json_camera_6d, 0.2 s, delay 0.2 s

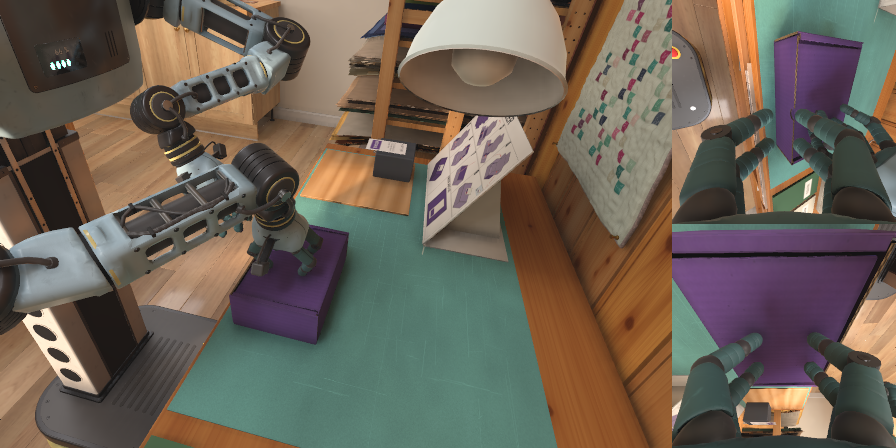R -84 59 667, 3 54 84, -97 -19 16, 46, tips 19 -30 131, 19 32 131, -19 31 131, -19 -31 131. L -188 -3 689, 42 80 43, 87 -23 -43, 22, tips 19 19 131, 19 -19 131, -19 -19 131, -19 19 131. Base. Camera 1246, 7 -80 -59
{"right": {"position": [-0.084, 0.059, 0.667], "rotation": [-0.245, 0.820, -0.518, -0.969, -0.188, 0.160], "gripper": 0.046, "thumb": [0.019, -0.030, 0.131], "index": [0.019, 0.032, 0.131], "middle": [-0.019, 0.031, 0.131], "ring": [-0.019, -0.031, 0.131]}, "left": {"position": [-0.188, -0.003, 0.689], "rotation": [0.243, -0.560, 0.792, 0.873, -0.230, -0.430], "gripper": 0.022, "thumb": [0.019, 0.019, 0.131], "index": [0.019, -0.019, 0.131], "middle": [-0.019, -0.019, 0.131], "ring": [-0.019, 0.019, 0.131]}, "base": [0.000, 0.000, 0.000]}

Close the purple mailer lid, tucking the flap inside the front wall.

{"right": {"position": [-0.080, 0.050, 0.659], "rotation": [-0.247, 0.821, -0.515, -0.969, -0.195, 0.153], "gripper": 0.057, "thumb": [0.019, -0.042, 0.132], "index": [0.019, 0.031, 0.131], "middle": [-0.019, 0.031, 0.131], "ring": [-0.019, -0.031, 0.131]}, "left": {"position": [-0.182, -0.016, 0.682], "rotation": [0.243, -0.562, 0.791, 0.851, -0.268, -0.451], "gripper": 0.024, "thumb": [0.019, 0.020, 0.131], "index": [0.019, -0.019, 0.131], "middle": [-0.019, -0.019, 0.131], "ring": [-0.019, 0.019, 0.131]}, "base": [0.000, 0.000, 0.000]}
